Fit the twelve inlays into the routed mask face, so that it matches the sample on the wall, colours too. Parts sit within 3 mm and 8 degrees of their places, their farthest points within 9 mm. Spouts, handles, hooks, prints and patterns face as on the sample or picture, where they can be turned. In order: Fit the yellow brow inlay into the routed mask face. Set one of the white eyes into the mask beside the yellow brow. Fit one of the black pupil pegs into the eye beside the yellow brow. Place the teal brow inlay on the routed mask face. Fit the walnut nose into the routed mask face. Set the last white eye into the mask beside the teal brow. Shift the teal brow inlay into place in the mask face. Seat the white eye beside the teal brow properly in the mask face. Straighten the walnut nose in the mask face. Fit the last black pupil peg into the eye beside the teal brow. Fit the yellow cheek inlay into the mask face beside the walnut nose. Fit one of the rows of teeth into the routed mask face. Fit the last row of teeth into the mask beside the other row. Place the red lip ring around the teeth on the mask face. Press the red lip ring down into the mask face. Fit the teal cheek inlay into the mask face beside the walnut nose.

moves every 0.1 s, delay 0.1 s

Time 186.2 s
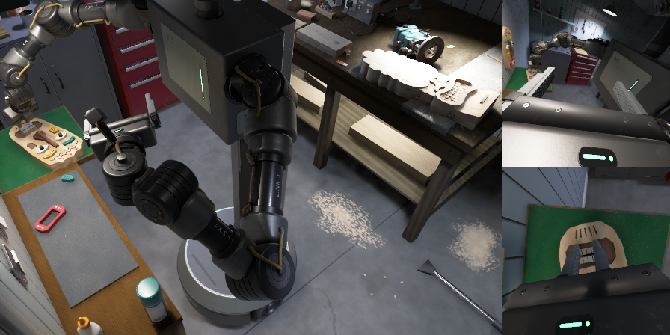C547 R280749538458587528555500584024e341651556 L432625411471507595595488530110e504663337

R500504500
R501504500
R501503500
R500503500
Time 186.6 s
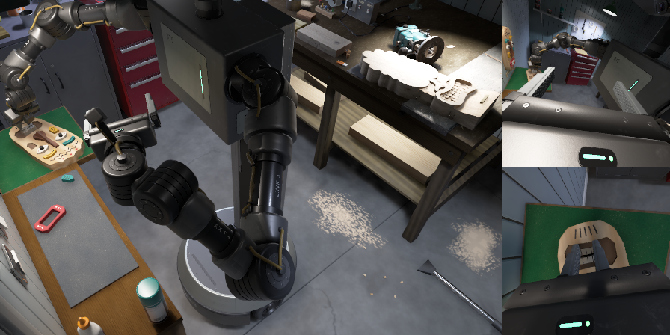C547 R280751538458586528555500584024e342652555 L432625411471507595595488530110e504663337

R500505500
R500506500
R500506501
R500507501
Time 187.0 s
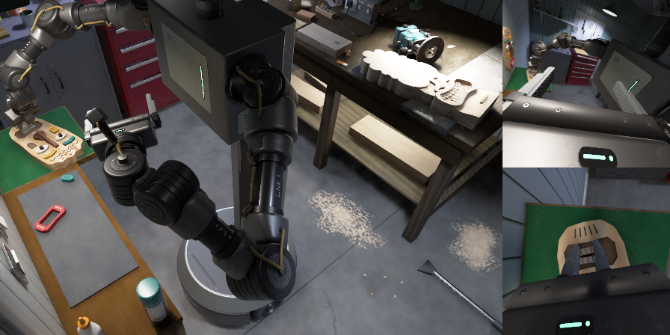C547 R280751538458586528555500584024e342652555 L433625411471507595595488530110e504663337

R500509501
hold
hold
hold
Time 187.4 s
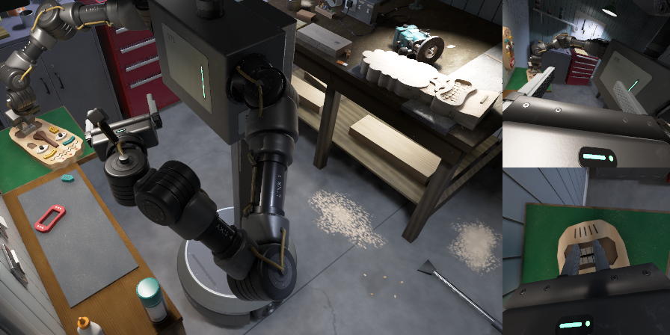C547 R280751538457586528555500584024e342653554 L433625411470507595595488530110e504663337

R500504501
R500499501
R500498501
R500497501
R501491500
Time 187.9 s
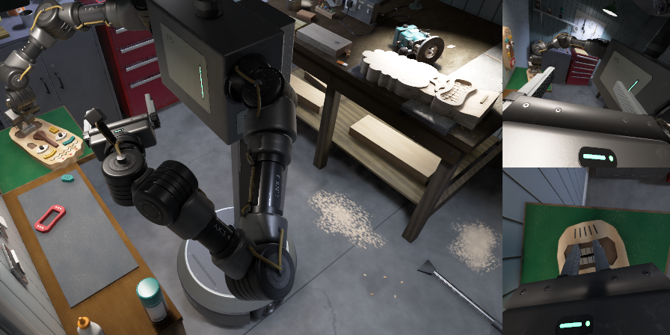C547 R280751538458586528555500584024e342652555 L432626411471507595595488530110e504663337

R502483498499499500500
R504475493499497500500
R507471486500493500500
R512473474500488500500e499481506
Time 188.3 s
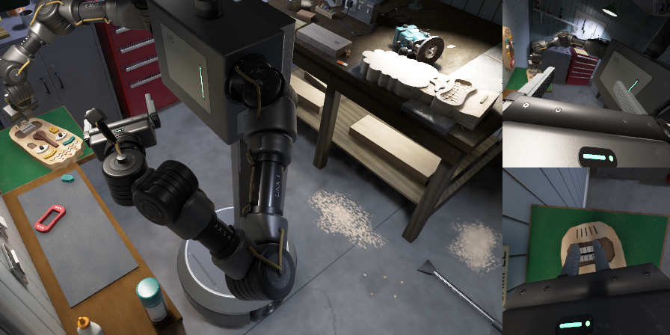C547 R281745537458587526553500585024e342649558 L432625411471507595595488530110e504663337

R518480464500483500540e499486503
R521487459500481500540
R522492458500480500540
R521495459500480500540
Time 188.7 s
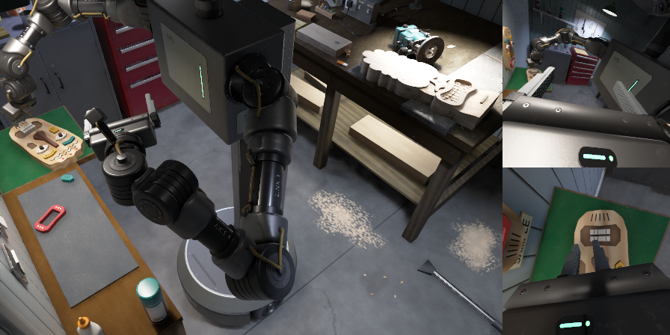C547 R286737527454587519538500593024e342643560 L432626411471507595595488530110e504663337

R522498458500480500530
R522499458500480500500
R523499457500480499500
R522499458500480500500e496498488
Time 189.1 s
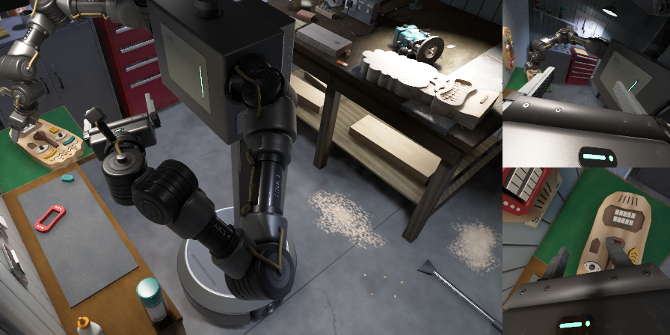C547 R296735508450586504507500600069e341643558 L432625411471507595595488530110e504663337

R522500459500481500500
R523501458500480500500
R524502458500480499500
R523502458499480500500
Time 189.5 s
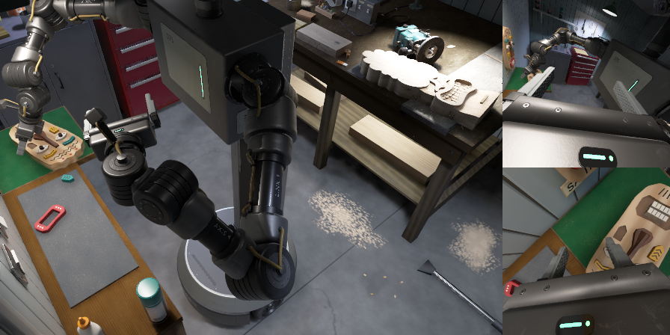C547 R305735491451586490480499598069e339643552 L432625411471507595595488530110e504663337

R523502459499480500500
R524502459500480500500
R523502459500481500500e497503478
R523503460500481500500e497502478
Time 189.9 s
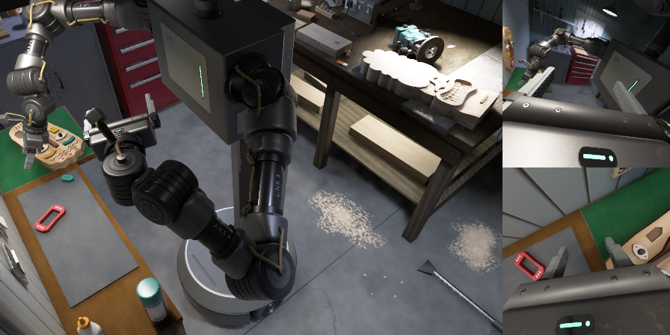C547 R314735474455586477454500589069e338645546 L432625411471507595595488530110e504663337

R522503463500482499500e498503480
R520503466500483499500e499504481
R520503466499484500500e499503480
R520504466499484500500
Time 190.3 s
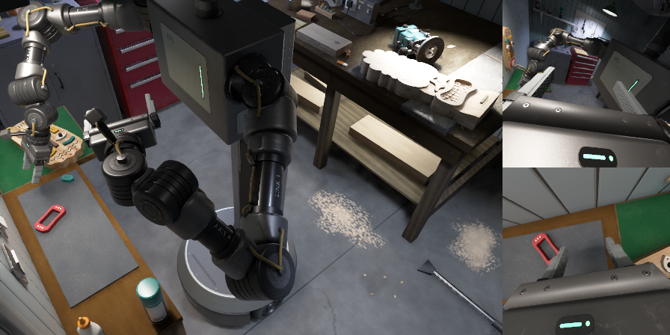C547 R323737459463587467433500574069e337646537 L432625411471507595595488530110e504663337

R520505466500483500500
R521506466500483500500
R521508465500483500500
R519511469500485500500
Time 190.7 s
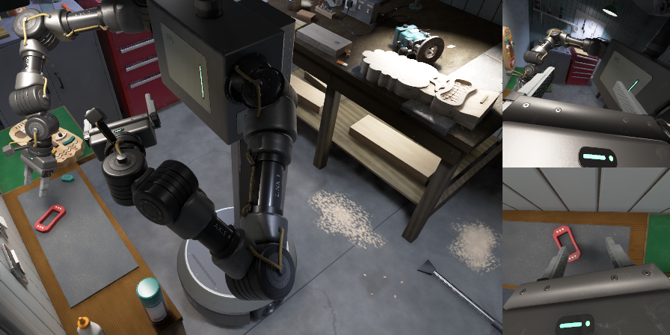C547 R331739445471587459418500557069e337648528 L432625411471507595595488530110e504663337

R516513474500487500500
R512514482500491500500
R508513488499494500500
R504510495499497500500
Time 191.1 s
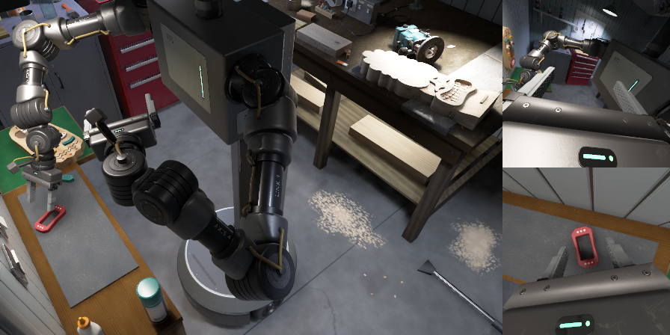C547 R338744434479587455409500541069e339652519 L432625411471507595595488530110e504663337

R502506497
R501504499500499500500
hold
hold
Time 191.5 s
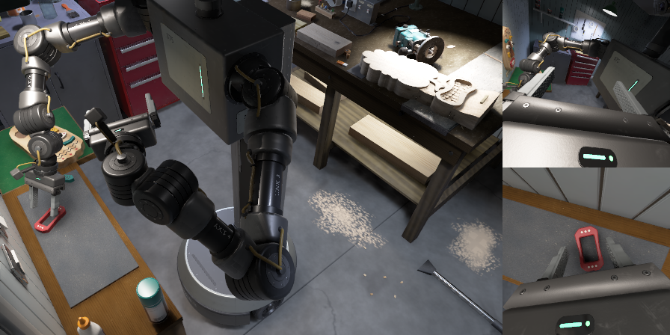C547 R339747433481586454408500538069e339654518 L432625411471507595595488530110e504663337

hold
hold
R500505500
R500510500
R500515500
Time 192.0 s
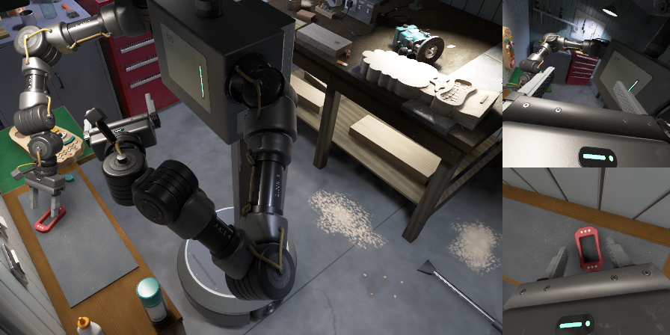C547 R339748433481586454407500538069e339655518 L432625411471507595595488530110e504663337

R499516500500501500500
R500516500
R500514500
R501509500
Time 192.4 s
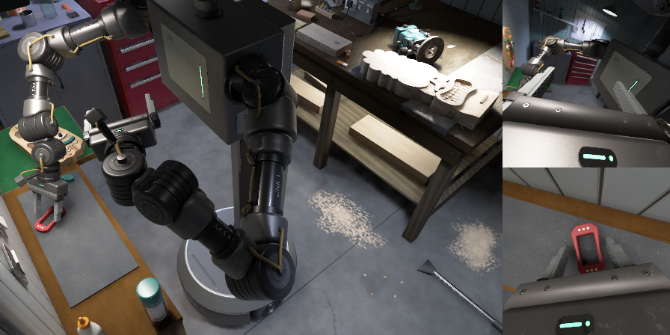C547 R338754432481587454408500539069e341659517 L432625411471507595595488530110e504663337

R501507501
hold
R500501500
hold
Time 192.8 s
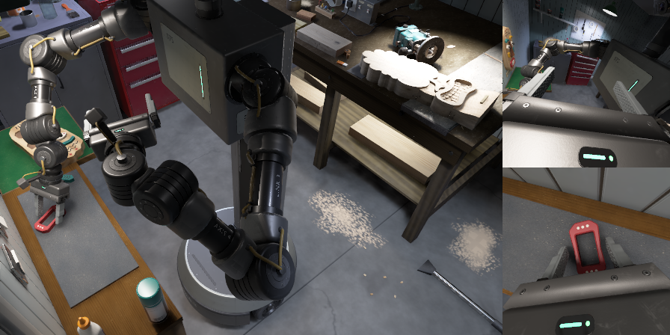C547 R339757432481587454408500539069e342661516 L432625411471507595595488530110e504663337

R500500500500500500460
R500500500500500500460
R500500500500500500460
R500499500500500500460
R500499500500500500490
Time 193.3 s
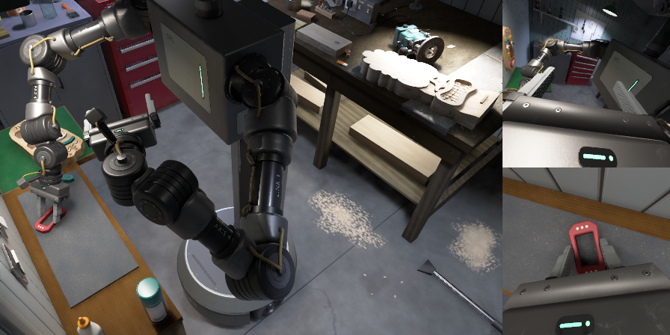C547 R339757432481587454408500539049e342661516 L432625411471507595595488530110e504663337

R500499500500500500490
R500500500500500500490
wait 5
R500492501
R500483501e495485503
R498471504
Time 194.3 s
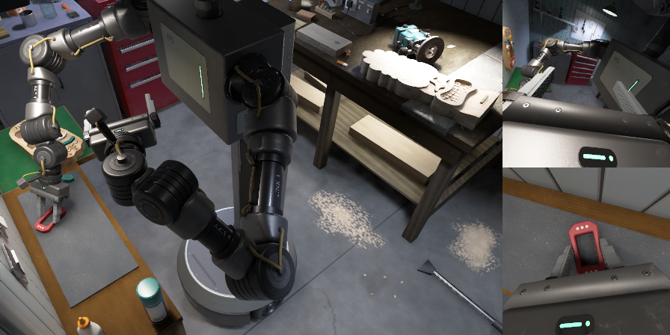C547 R339756432481587454408500539049e341661516 L432626411471507595595488530110e504663337

R495465509
R488463522500501500500
R481467535500502500500
R475475545500503500500
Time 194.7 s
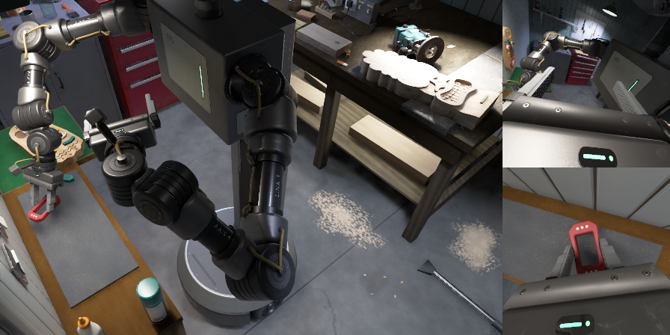C547 R337744436480586454408500539049e338651522 L432626411471507595595488530110e504663337

R473483549500503499500
R473490550
R472492551500502500500e505487548
R471494551500503501500
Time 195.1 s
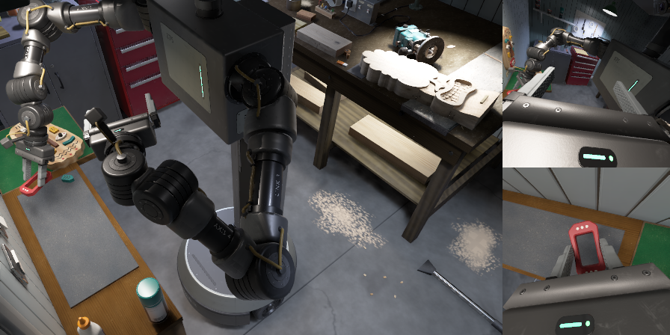C547 R326736455479587455409500542049e338645542 L432625411471507595595488530110e504663337

R471495552500503500500
R472496552500503500500
R472496552500503500500
R472498551500503500500
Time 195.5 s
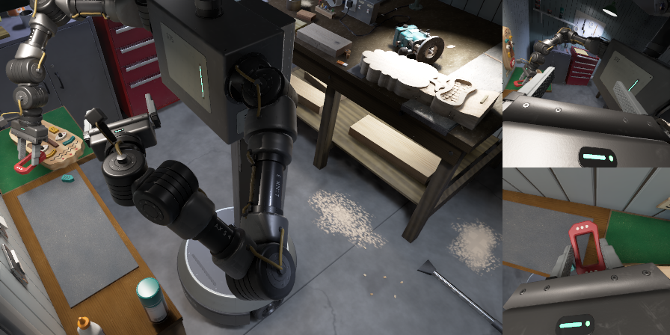C547 R315734476477587455411500546049e341641560 L432625411471507595595488530110e504663337

R472499550500503500500
R474500548500503500500
R475500546
R476501544500502501500e509496518
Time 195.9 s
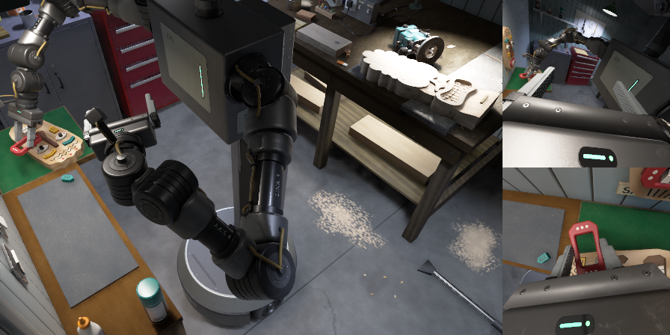C547 R304733496476586456413501549049e347640573 L432625411471507595595488530110e504663337

R476502543501503501500e508495514
R476503542501503500500
R476505543500503500500
R477510544500502500500
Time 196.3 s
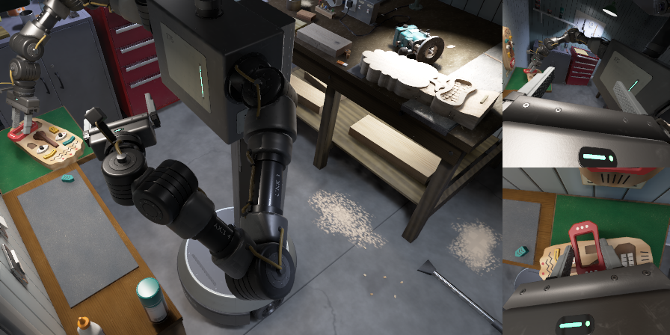C547 R294734514474587457415500552049e350638579 L432625411471507595595488530110e504663337

R478513542500502500500
R481518534500502500500
R486521525
R491520515
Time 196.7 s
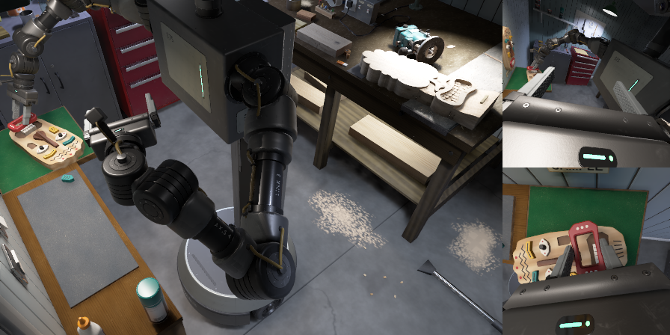C547 R285739530473587458416501554049e351641580 L432625411470507595595488530110e504663337

R495518509
R498513504500501501500
R500508502
hold
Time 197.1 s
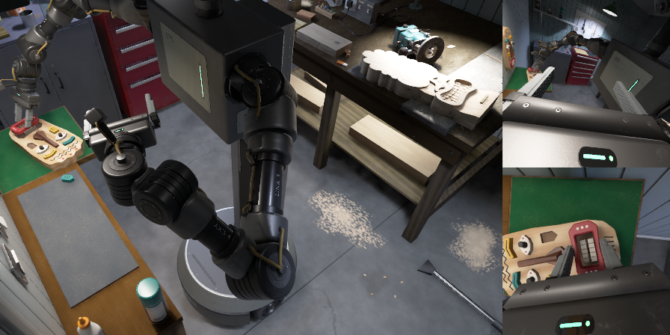C547 R282746534472586458416500555049e350646577 L432626411470507595595488530110e504663337

R500501499
hold
hold
hold
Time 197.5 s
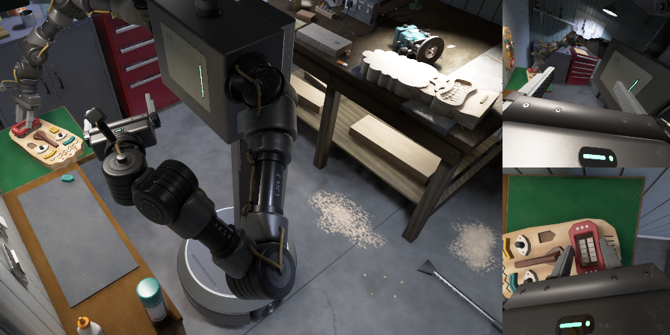C547 R283747535472586458417500555049e350646577 L432625411471507595595488530110e504663337

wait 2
R501500501
R501502501
R501503502
R501505501
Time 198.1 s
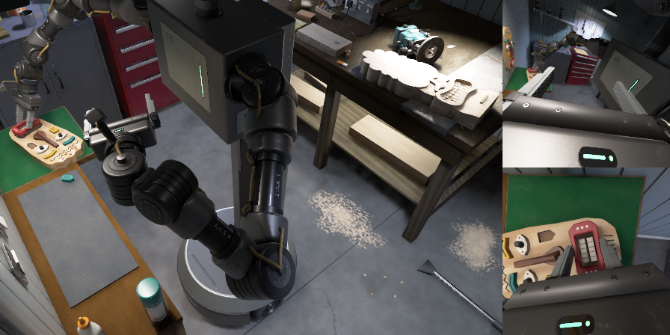C547 R283748535472586458417500555049e350646577 L432625411471507595595488530110e504663337

R501505500
R500505499
R499505499
R500505499
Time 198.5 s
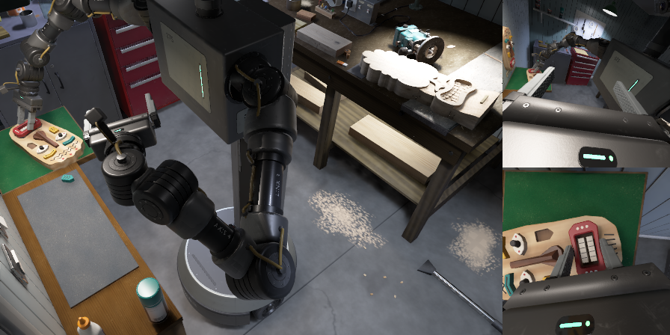C547 R283750535472586458417500555049e350648576 L432625411471507595595488530110e504663337

R501504500
R501502502
R501502502
R500502501
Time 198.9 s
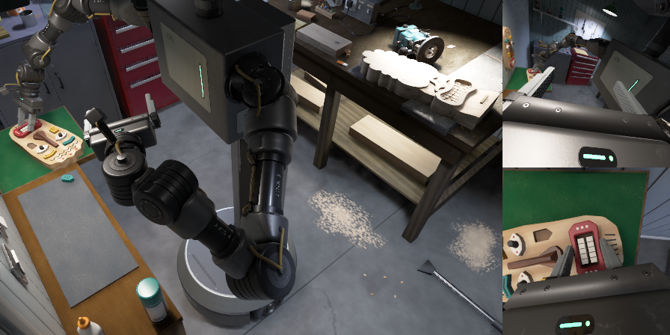C547 R283751535472586458417500555049e350649576 L432625411471507595595488530110e504663337

R500503500
R500505500
R501508501
R501510501501500499500
R500510501
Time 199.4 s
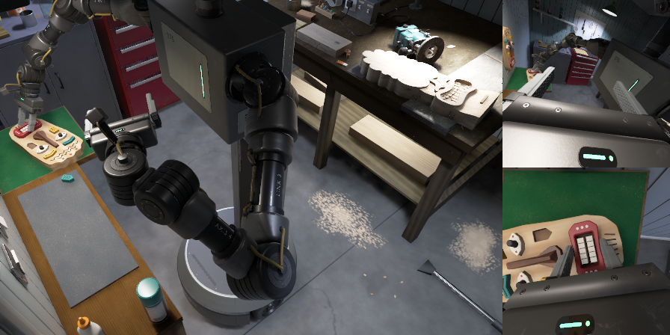C547 R283752535471586457417499555049e350649576 L433625411471507595595488530110e504663337

R500509500
hold
hold
R500504500501500499511
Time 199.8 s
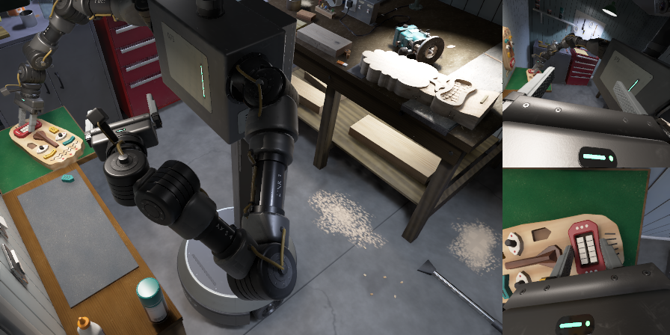C547 R283752535471586457417500555050e350650575 L433625411471507595595488530110e504663337

R500500500
R500499500
R500498500
R500492500500501499500
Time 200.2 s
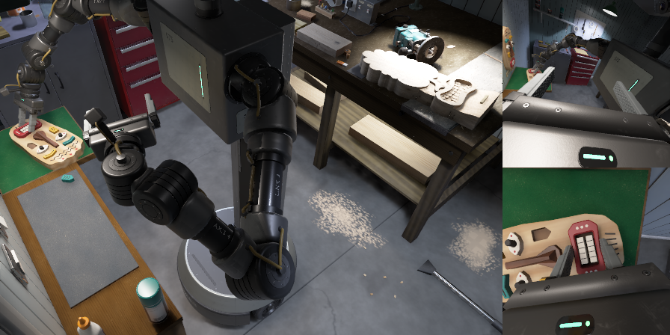C547 R283752535472586458417500555050e350649576 L432626411471507595595488530110e504663337

R500485500500502500500
R499483500500507500500
R500485500500512500500
R499489500500516500500
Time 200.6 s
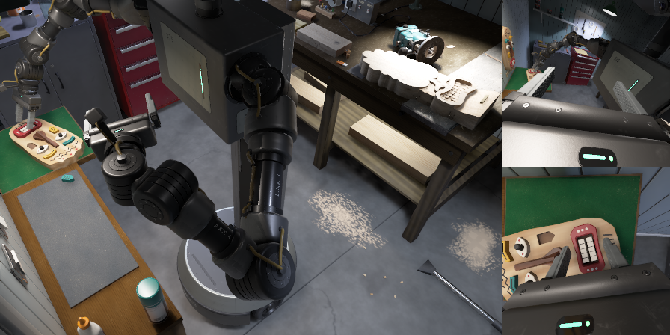C547 R283747535469586460420500560061e350646578 L432625411471507595595488530110e504663337

R498493501500518500509
R498495501500519500500
R499497501500520500500
R499498500500520500500e499495499
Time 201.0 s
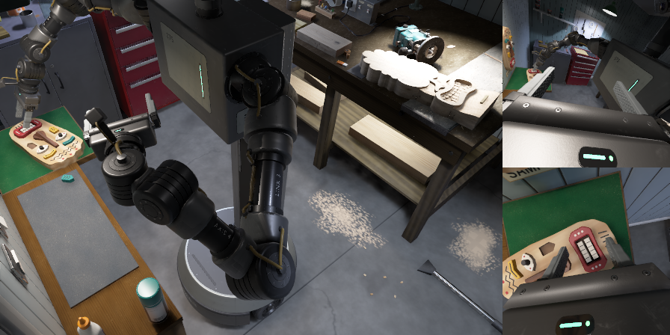C547 R282744535460586469438500578070e352644581 L432625411471507595595488530110e504663337

R499498501500520500500
R499498500500520500500
R499499501500520500500
R499500501500520500500
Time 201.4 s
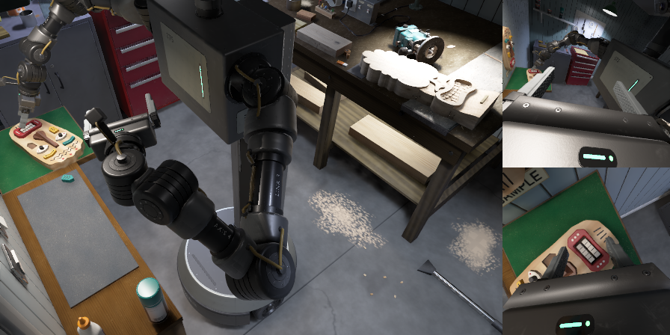C547 R282743536454586479459500591070e352643580 L432625411471507595595488530110e504663337

R500500502501519499500
R500499501500520499500
R500499501500520500500
R500500501500519500500
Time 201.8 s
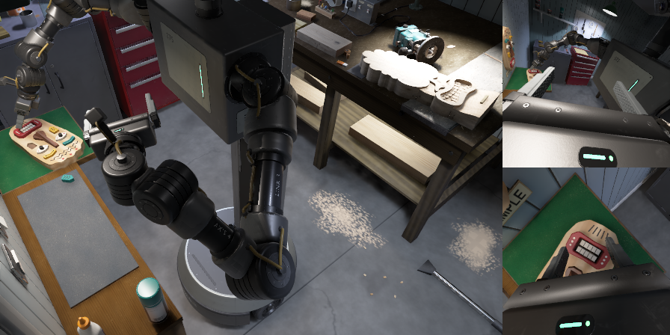C547 R281743536450587494489501599070e350644577 L432625411471507595595488530110e504663337

R500500501501517500500
R500500501501517500500
R500500501500517500500
R501501501500517500500
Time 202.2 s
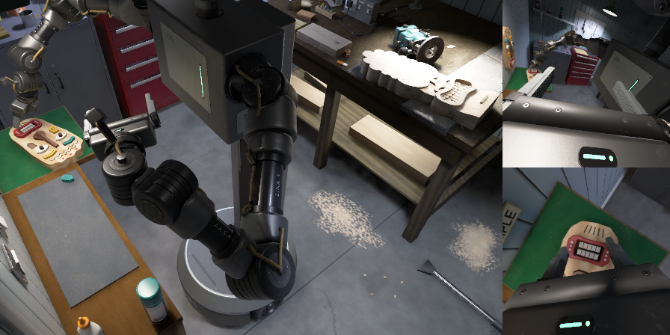C547 R281743537450587507514500599070e347645573 L432625411471507595595488530110e504663337

R501501501500517500500
R501502501500517500500
R501503501500517500500
R501504500500515500500
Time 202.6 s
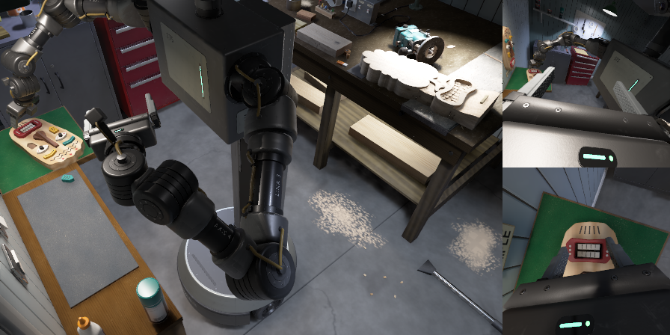C547 R282744537453587518536501593070e345647567 L432625411471507595595488530110e504663337

R501505501501513500500
R501506501501510500500
R501507500500508500500
R501506501500505500500
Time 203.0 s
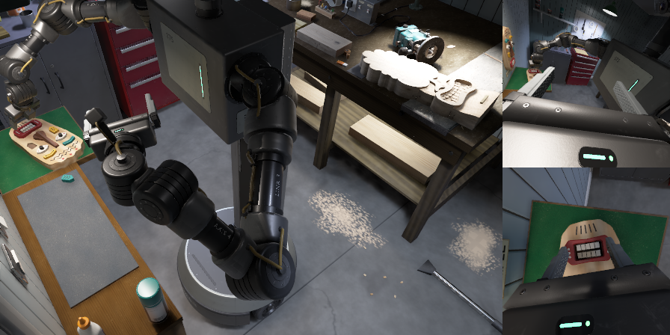C547 R282746537457586526552500586070e343650560 L432625411471507595595488530110e504663337

R501504501
R500502500
R500501500
hold
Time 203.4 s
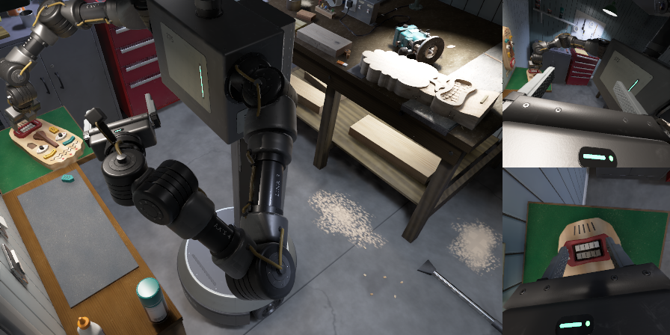C547 R282748537458586527555500584070e343652558 L432625411471507595595488530110e504663337

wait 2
R500501500
R500503500e498499496
R500505500
R500505500
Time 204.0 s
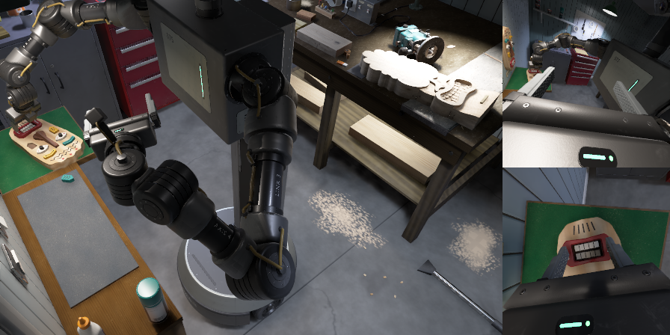C547 R282749537458586527554500584070e342652558 L432626411471507595595488530110e504663337

R500505500
R500504500
R500505500
R500506500
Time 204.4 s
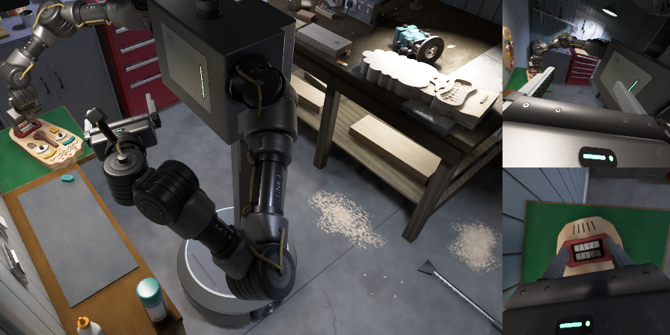C547 R282750537457586527555501584070e342652557 L433625411471507595595488530110e504663337

R500507500
R500509500
R500510500501500498500
R500511501
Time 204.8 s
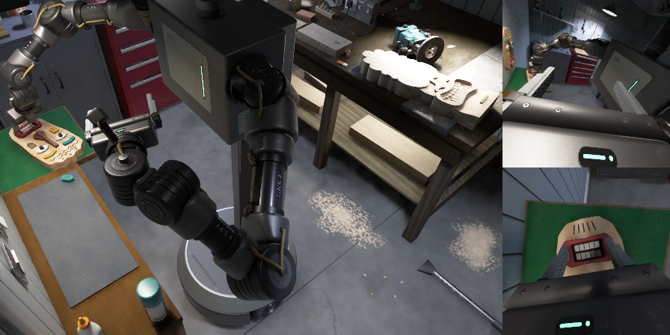C547 R282750537456586526555502584069e342652558 L433625411471507595595488530110e504663337

R500512501
R500514501
hold
hold
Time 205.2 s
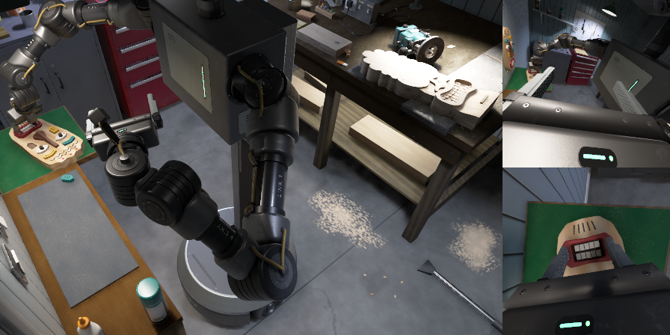C547 R282750537456586526555503583069e343653558 L434625411471507595595488530110e504663337

hold
R500514501
R500515501
R500516501
R500517501
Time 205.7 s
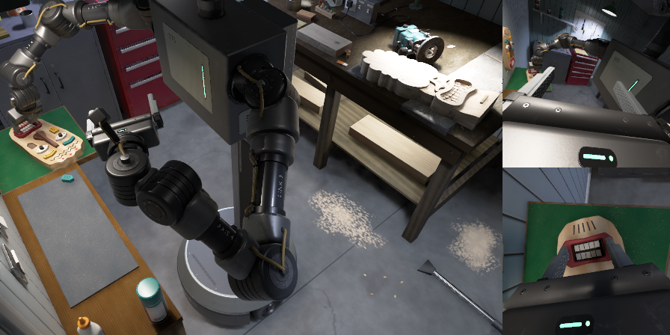C547 R282750537455586526555504583069e343653558 L434625411471507595595488530110e504663337

R500518501
R500519501
R500520501
hold
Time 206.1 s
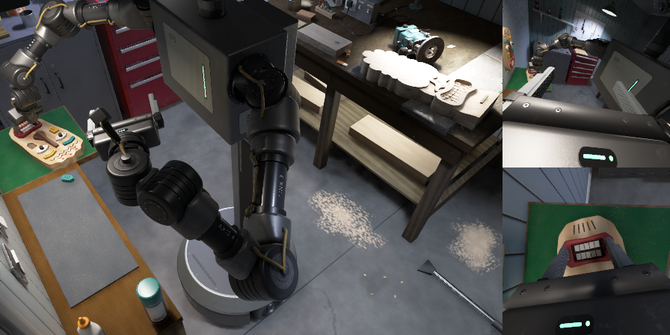C547 R282750537454585525555505583069e343653558 L434625411471507595595488530110e504663337

R500520501
hold
hold
hold
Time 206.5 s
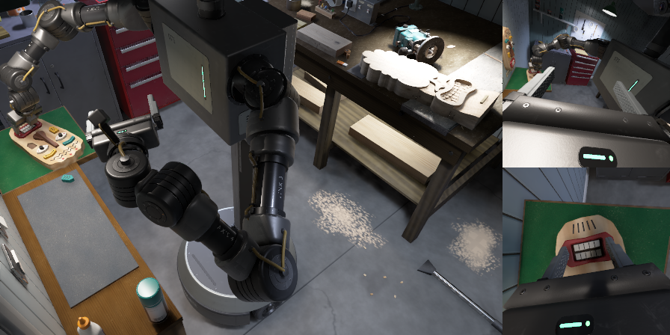C547 R282751537457586528555500584069e342654556 L434625410470507595595488530110e504663337

R500507501
R500500501
R499498501
R500497501
